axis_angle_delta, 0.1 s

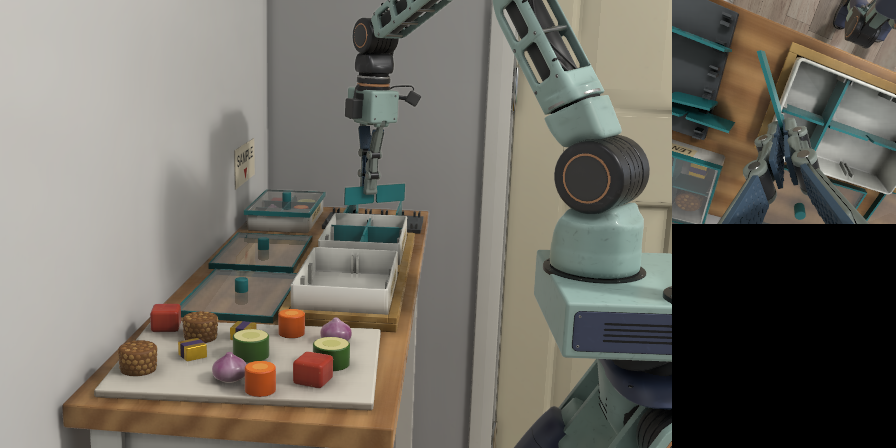R 383 -382 122, 3 2 -100, -53 85 0, 2. Base. Camera 333 1314 459, 6 -97 -24, -100 -7 1

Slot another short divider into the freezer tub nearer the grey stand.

position: 0.5 3.5 -0.1; rotation: 0.04 -0.03 -1.00 9.5; gripper: 0.0
